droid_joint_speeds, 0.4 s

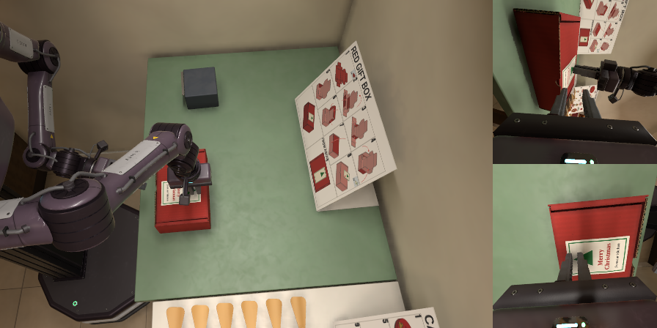R joints 90 0 -125 71 -56 11 74, 501 4 86, 1 0 -100, -100 0 -1, 9. L joints 5 33 -92 105 72 -10 -68, 354 28 111, 94 -27 -21, 22 0 98, 28. Torso joints 829. Base. Camera 615 -416 1055, 4 45 -89, 100 -9 0

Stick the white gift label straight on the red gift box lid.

[0.13, 0.19, 0.13, 0.53, -0.10, -0.20, 0.25, 0.76, -0.35, 0.12, 0.14, 0.26, -0.01, 0.23, -0.23, 0.72, 0.000, 0.000, 0.000, 0.000]
